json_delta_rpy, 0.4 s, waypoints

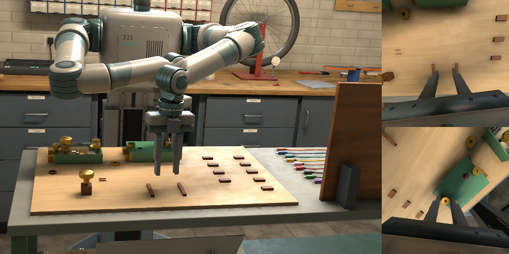R 439 55 944, 0 0 -100, -82 -57 0, 32. L 693 -4 949, 0 0 -100, -11 99 0, 43. Base. Camera 2021 -291 1481, -93 24 -28, 23 97 7

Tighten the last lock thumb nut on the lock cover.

{"right": {"position": {"x": 0.7, "y": 0.1, "z": -1.6}, "rotation": {"roll": 0.0, "pitch": 0.1, "yaw": 51.7}, "grip": 0.24}, "left": {"position": {"x": 0.0, "y": 0.1, "z": -0.1}}, "base": {"forward": 0.1, "left": -0.1, "turn_left": 0.0}}
